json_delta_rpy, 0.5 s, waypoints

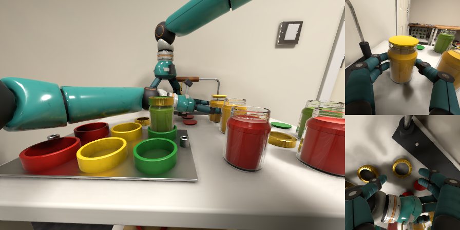R 625 -150 866, 0 0 -100, 35 -94 0, 66, tips 0 -42 142, 12 41 143, -12 41 142. L 513 -302 847, -16 -97 -17, -99 17 0, 51, tips 0 33 144, 12 -34 146, -12 -34 146. Base. Camera 180 -30 927, 92 -31 -25, -32 -95 0

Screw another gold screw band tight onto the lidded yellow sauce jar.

{"right": {"position": {"x": 0.9, "y": -0.6, "z": -49.3}, "rotation": {"roll": 0.0, "pitch": 0.0, "yaw": -0.1}, "thumb": {"thumb_x": 0.0, "thumb_y": -0.2, "thumb_z": -0.6}, "index": {"index_x": 0.0, "index_y": 0.3, "index_z": -0.5}, "middle": {"middle_x": 0.0, "middle_y": -0.1, "middle_z": 0.1}}, "left": {"position": {"x": 0.1, "y": -0.1, "z": 0.1}, "grip": 0.29, "thumb": {"thumb_x": 0.0, "thumb_y": -42.0, "thumb_z": -19.0}, "index": {"index_x": 0.0, "index_y": 36.0, "index_z": -12.0}, "middle": {"middle_x": 0.0, "middle_y": 36.0, "middle_z": -12.0}}, "base": {"forward": 0.2, "left": -0.2, "turn_left": 0.0}}
